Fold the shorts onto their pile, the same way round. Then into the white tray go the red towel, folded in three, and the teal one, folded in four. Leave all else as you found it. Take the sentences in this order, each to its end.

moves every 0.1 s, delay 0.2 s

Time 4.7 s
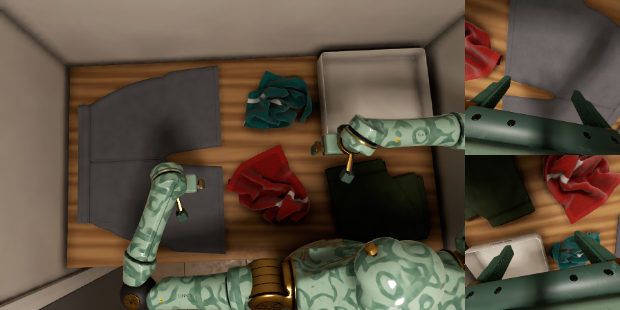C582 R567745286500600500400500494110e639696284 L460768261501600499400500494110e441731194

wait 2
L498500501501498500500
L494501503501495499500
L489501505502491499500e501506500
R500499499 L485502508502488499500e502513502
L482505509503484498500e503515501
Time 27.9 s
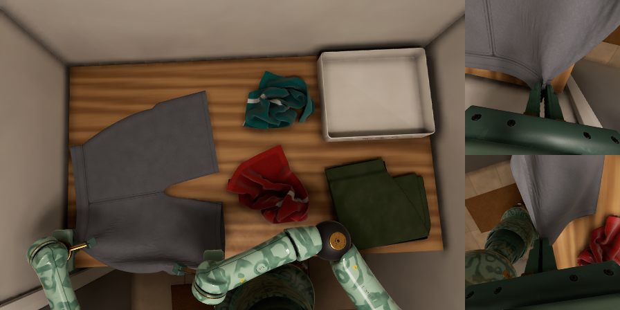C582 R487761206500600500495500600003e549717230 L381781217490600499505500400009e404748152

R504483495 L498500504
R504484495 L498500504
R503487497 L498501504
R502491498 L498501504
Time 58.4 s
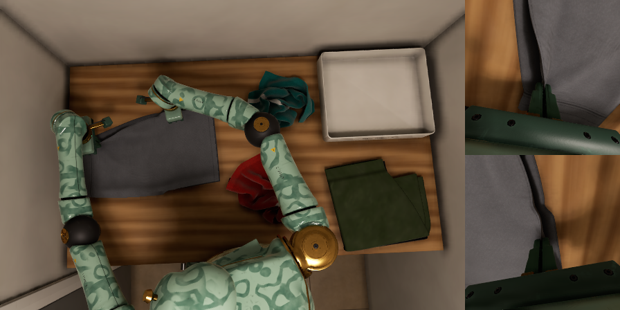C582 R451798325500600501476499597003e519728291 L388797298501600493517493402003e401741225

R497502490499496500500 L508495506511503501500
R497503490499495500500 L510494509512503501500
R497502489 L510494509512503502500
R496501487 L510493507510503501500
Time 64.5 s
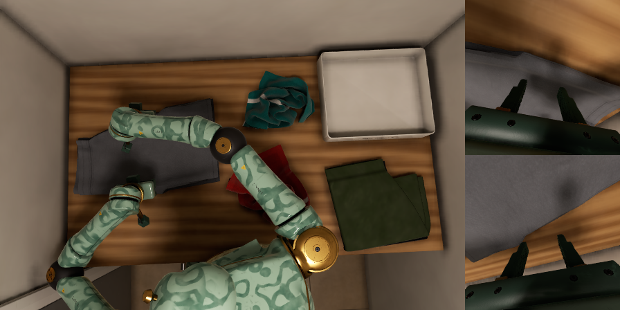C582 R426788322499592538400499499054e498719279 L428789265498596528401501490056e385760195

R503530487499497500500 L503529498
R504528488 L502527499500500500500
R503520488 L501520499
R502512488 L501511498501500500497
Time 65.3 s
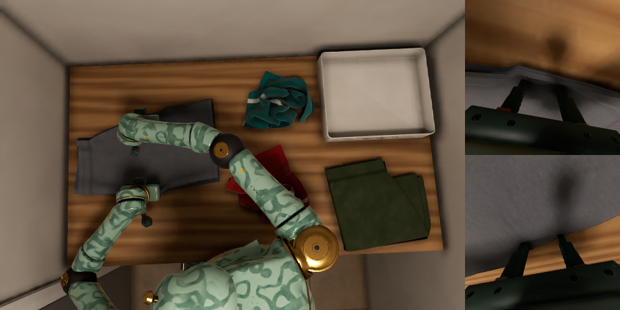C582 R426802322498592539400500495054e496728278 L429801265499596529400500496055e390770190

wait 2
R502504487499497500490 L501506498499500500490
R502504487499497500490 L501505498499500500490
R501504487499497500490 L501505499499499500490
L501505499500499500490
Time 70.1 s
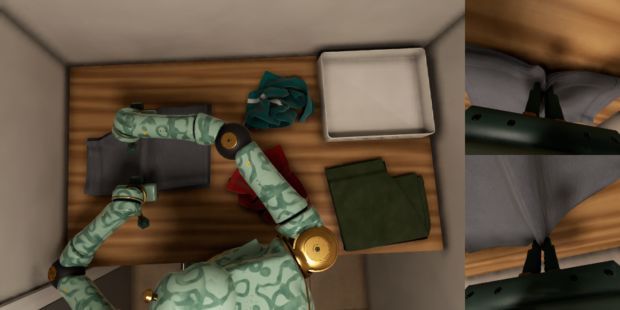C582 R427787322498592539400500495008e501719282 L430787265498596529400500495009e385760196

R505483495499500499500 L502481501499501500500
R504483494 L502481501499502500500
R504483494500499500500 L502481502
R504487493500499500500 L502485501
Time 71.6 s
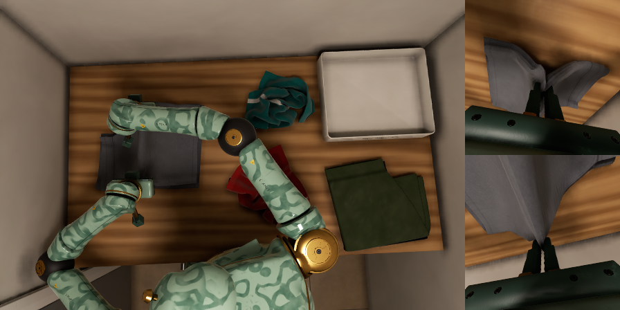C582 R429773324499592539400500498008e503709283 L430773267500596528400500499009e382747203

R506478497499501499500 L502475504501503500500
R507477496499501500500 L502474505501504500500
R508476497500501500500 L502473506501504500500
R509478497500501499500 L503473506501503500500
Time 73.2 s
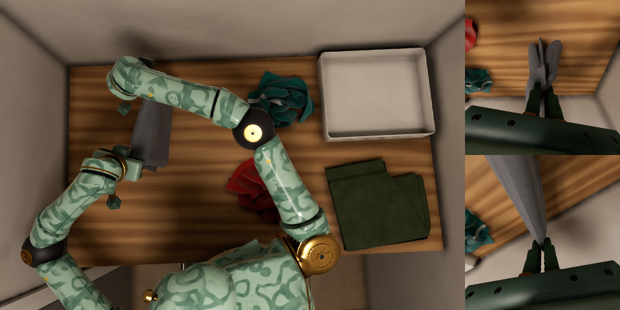C582 R446737337506593537404494529007e514689284 L432738282505594534404495529009e387723217

R523489500500507501500 L507483513502508502500
R524489501500507502500 L507483514503508502500
R525491501500506502500 L508484514503509502500
R526490501500506501500e498510503 L508485514503509502500
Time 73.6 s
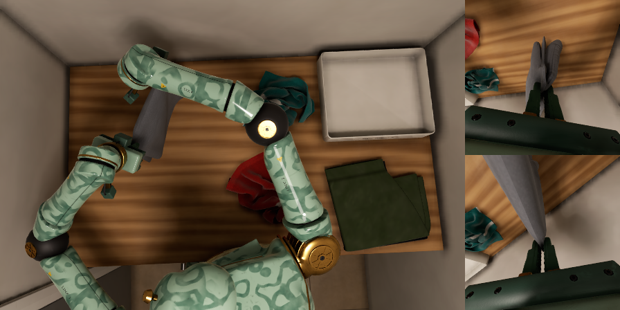C582 R454731340507592537409491540007e520686285 L434732287507594534408492540009e391720221

R525492501501507501500 L508487513503508502500e519499514
R522494501500506501500 L507488512503507502500e516497511
R517495500500504501500 L506490508503505501500
R513497498500502500500 L504493504502503501500
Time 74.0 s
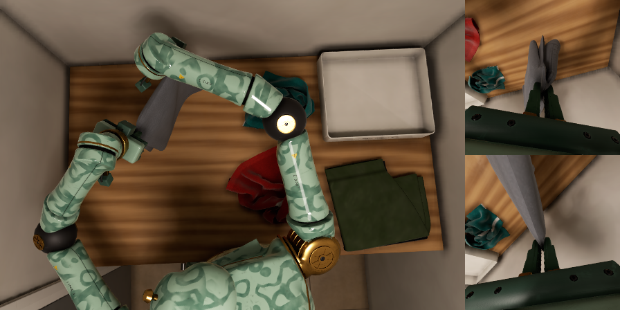C582 R465726343508592537414487550007e529684287 L437727294508593536414488550009e396717225

R507501496500501499500 L502496501
hold
hold
hold
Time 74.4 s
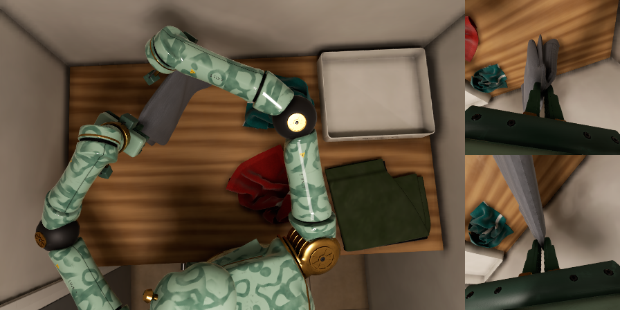C582 R470724345509593537417486555007e532683287 L439724298509592537417486555009e398715227

hold
hold
hold
hold
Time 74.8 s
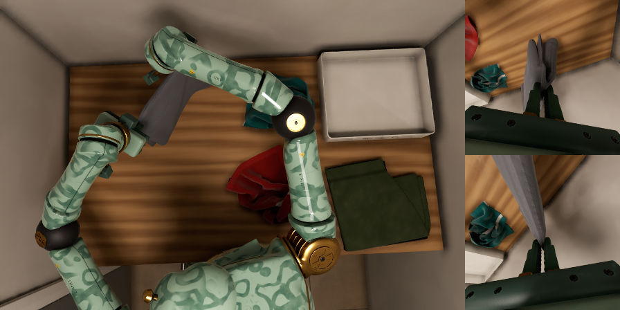C582 R470724345509592537417486555007e532683287 L439724297509592538417486555009e398715227

L500497497
hold
hold
hold
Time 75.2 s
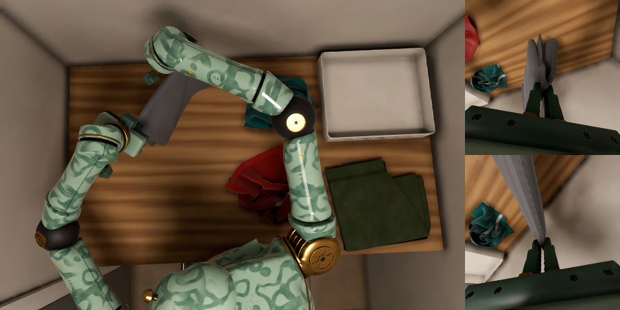C582 R470724345509592537417486555007e532683287 L438724297509592538417486554009e398715226

hold
hold
hold
hold
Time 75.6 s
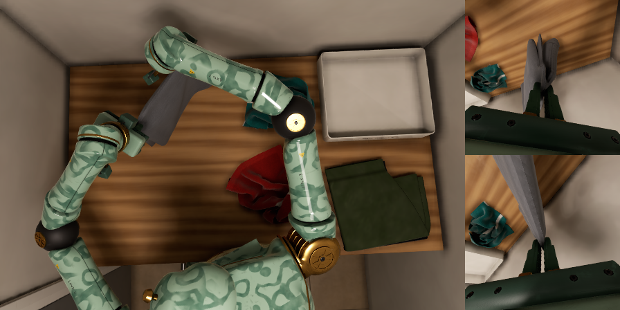C582 R470724345509593537417486555007e532683287 L438724297509592538417486554009e398715226

hold
hold
hold
hold
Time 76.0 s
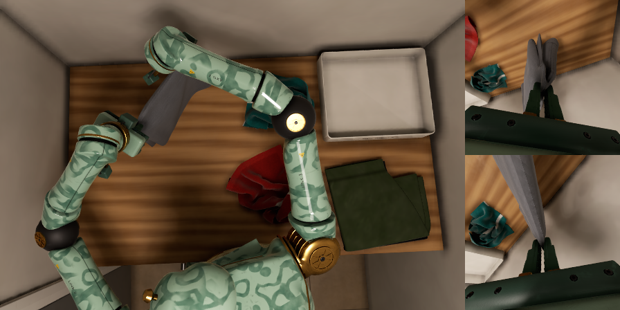C582 R470724345509593537417486555007e532683287 L438724297509592538417486554009e398715226

hold
hold
B500500499
B498500495
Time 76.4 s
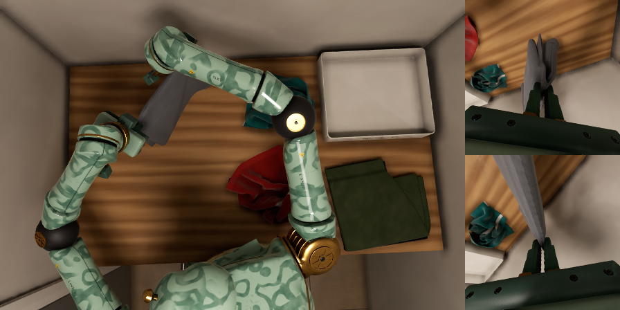C582 R470724345509593537417486555007e532683287 L438724297509592538417486554009e398715226

B495500486
B491501476
B487501467
B483501458
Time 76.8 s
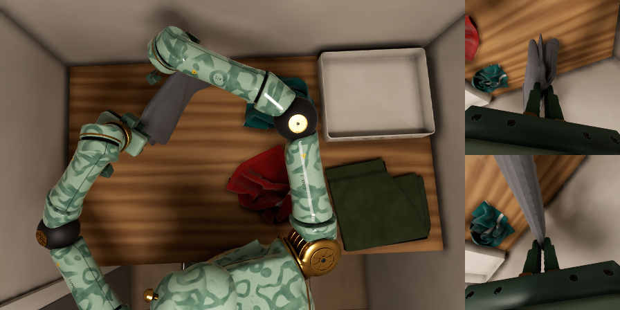C582 R473724345510593537418487556007e535683286 L441724298510592537418486556009e400715227

B480501450
B478502443
B476502435
B473503429
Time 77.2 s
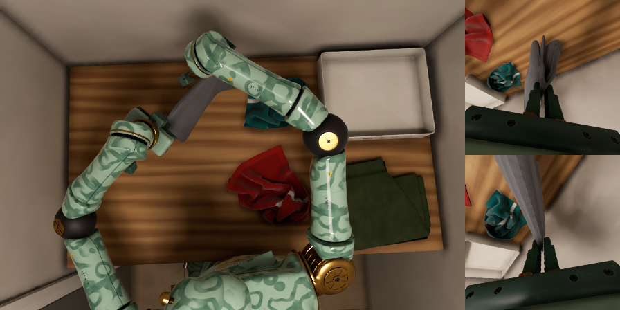C582 R501724340515593535427486567007e556683271 L462724298514592536427486567009e413715235

B471503425
B469503420
B469503418
B468504416
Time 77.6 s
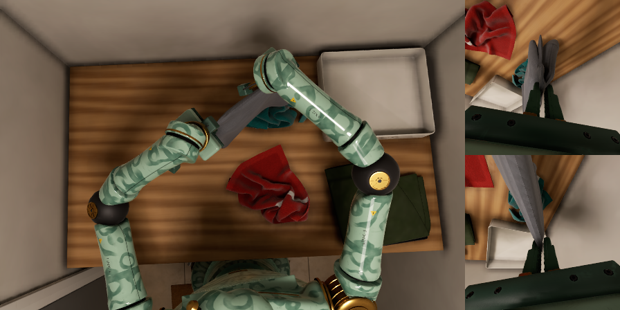C582 R540724327522593531442486581007e581683247 L494724294522592532442486580009e434715242

B468504415
L499498496 B468504416
R498501494 B469503420
B470503421
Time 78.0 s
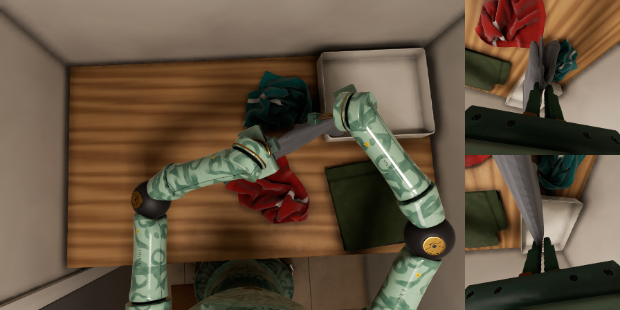C582 R577724305528593526461486591007e598683222 L525724282528592526461486591009e452715245

B472503425
B473503430
B475502436
B479502444
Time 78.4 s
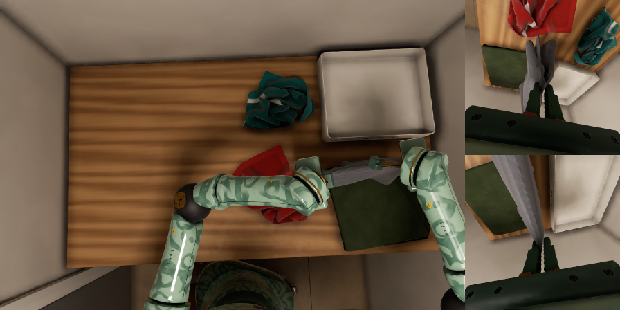C582 R614724268533593518486486598007e613683179 L557724260534592519485486598009e480715242

B482502451
B485501460
B488500469
B491500478
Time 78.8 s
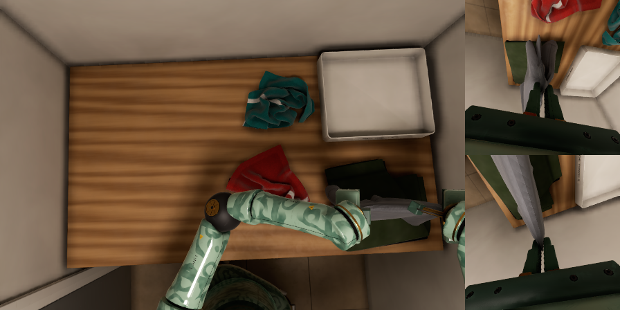C582 R630724244536593513500486599007e616683160 L572724244536592514500486599009e491715238

B495500487
hold
hold
hold
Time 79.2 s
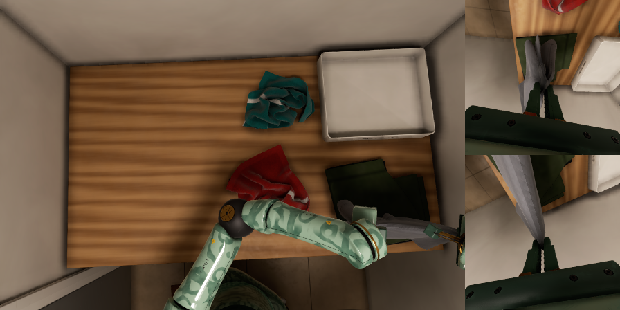C582 R636724231537592511507486599007e617683149 L579724235537592511507485599009e497715236

hold
hold
hold
hold
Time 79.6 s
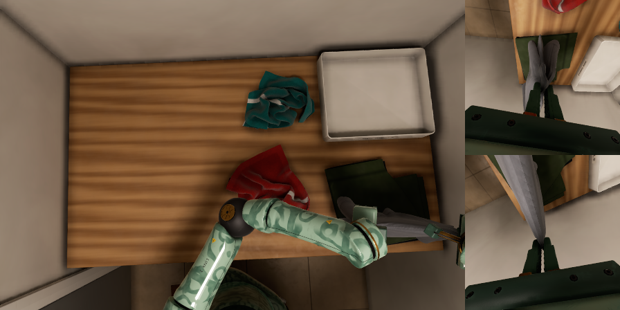C582 R636724232537592510507486599007e617683149 L579724236537592511507486599009e497715236

L498499498
R496502497
R496502501502499500500 L498499500502499500500
R495503506505498500500 L497499504505499500500
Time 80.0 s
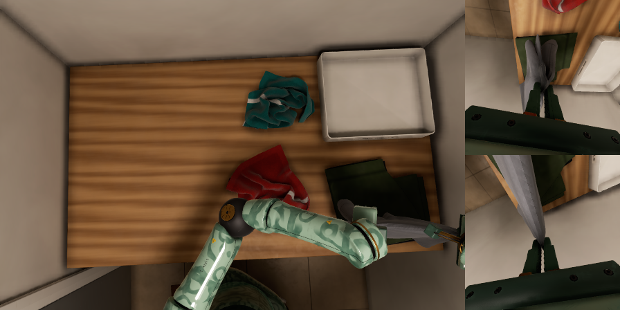C582 R636724232537592510507486599007e616683149 L579724236537592511507486599009e497715236

R495504511507498500500 L497500508508498501500
R495504515510497500500 L497501512510497501500
R495504519512497501500 L497501514512496501500
R495504521513497501500 L496501515513496501500
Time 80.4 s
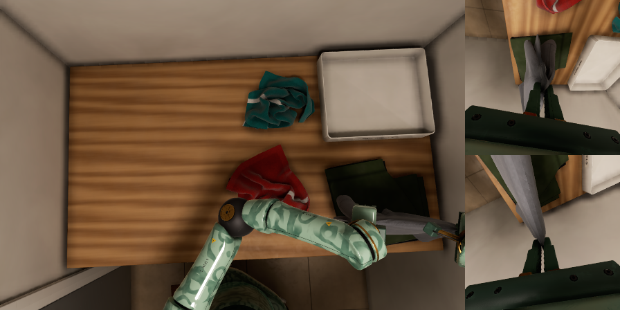C582 R636725235536592516505480598007e617685149 L579725238536592517505480598009e497715236

R496503522513497501500 L496501515513497501500
R496503522514497501500 L496501515513497502500
R496503522514497501500 L496502515513496502500
R496502522514497501500 L496501514513496502500
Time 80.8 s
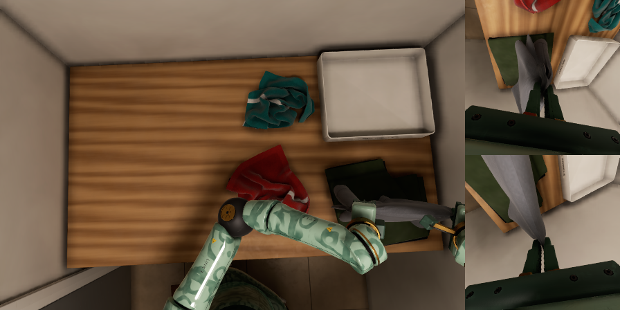C582 R634726245534588534501464593007e619689150 L578726245533588535501463593009e497716236

R496502522514497501500 L495501514513496501500
R495502522514497501500 L495501514514496501500
R495502521514497501500 L495502514513496502500
R495502521514496500500 L495502513513496502500
